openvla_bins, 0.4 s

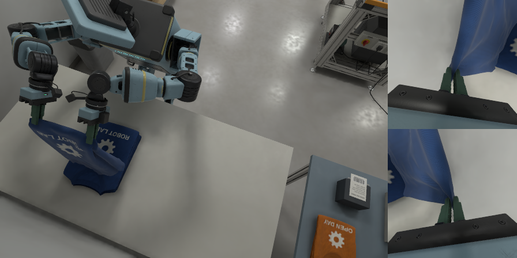R -568 -31 826, -29 91 29, -19 24 -95, 7. L -363 38 805, -27 92 29, 19 -25 95, 7. Base. Camera 1159, 4 -42 -91

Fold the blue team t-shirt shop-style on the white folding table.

115 165 113 116 123 130 14 114 165 114 115 124 129 15 128 128 128
